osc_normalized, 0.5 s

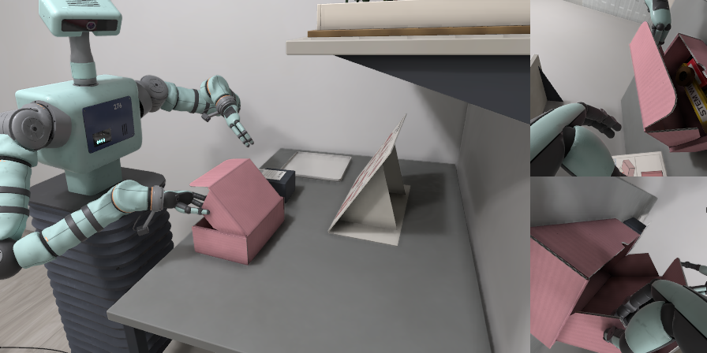R 465 -94 130, 97 0 -24, 0 100 0, 0, tips 13 34 102, 17 42 104, 3 43 103. L 457 162 238, 53 16 -83, -51 85 -16, 70, tips 13 2 104, 18 -80 105, 3 -80 105. Base. Camera 951 -812 578, -38 84 -39, 92 40 -3

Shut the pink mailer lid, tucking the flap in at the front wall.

[0.001, -0.002, 0.000, 0.000, 0.000, 0.000, 1.00, 0.000, 0.000, 0.000, 0.000, 0.000, 0.000, 0.000, 0.000, 0.000, 0.053, -0.343, 0.016, -0.230, 0.450, 0.290, -0.73, 0.000, 0.000, 0.000, 0.000, 0.000, 0.000, 0.000, 0.000, 0.000, 0.000, 0.000, 0.000]
